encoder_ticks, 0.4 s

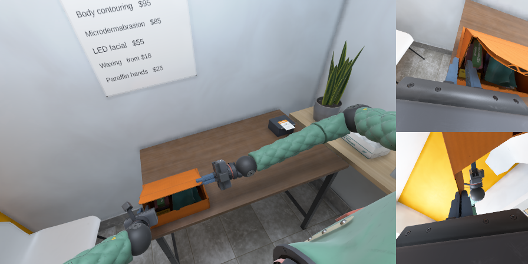R joints 59 39 -97 119 53 10 127, 544 139 221, 8 100 0, -58 5 -81, 2. L joints 75 80 -119 134 -11 -50 100, 581 384 136, 81 -6 -59, -6 -100 2, 17. Torso joints 816. Base. Camera 100 245 856, 74 -22 -64, -38 -92 -12
2715,2493,947,3407,2653,2165,3498,2,2903,2956,690,3572,1924,1474,3191,17,816,0,0,2048

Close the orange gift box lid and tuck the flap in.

2708,2493,952,3407,2637,2158,3474,3,2904,3051,706,3587,1937,1549,3144,21,816,0,0,2048
